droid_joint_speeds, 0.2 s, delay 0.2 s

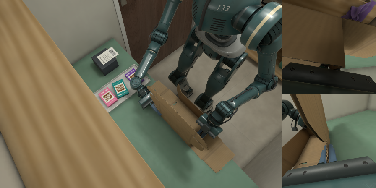R joints 30 -2 -27 54 90 -66 89, 495 101 47, 1 97 -24, 100 -1 -2, 2. L joints -10 21 4 117 18 -67 6, 443 317 35, 64 0 -77, 1 100 1, 6. Torso joints 440. Base. Camera 731 394 1060, -20 -40 -90, -77 63 -10

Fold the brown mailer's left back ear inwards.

[0.00, 0.00, 0.00, 0.00, 0.00, 0.00, 0.00, 1.00, -0.02, 0.00, 0.00, 0.02, 0.00, 0.00, 0.00, 1.00, 0.000, 0.000, 0.000, 0.00]
